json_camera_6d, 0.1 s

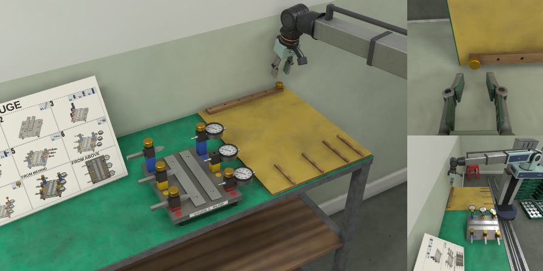R 271 -227 1676, -8 65 75, -89 29 -35, 40. Base. Camera 926, -3 -80 -60
{"arm": {"position": [0.271, -0.227, 1.676], "rotation": [0.450, 0.700, -0.555, -0.889, 0.292, -0.353], "gripper": 0.040}, "base": [0.000, 0.000, 0.000]}

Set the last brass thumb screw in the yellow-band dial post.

{"arm": {"position": [0.272, -0.220, 1.682], "rotation": [0.454, 0.703, -0.548, -0.887, 0.296, -0.354], "gripper": 0.040}, "base": [0.000, 0.000, 0.000]}
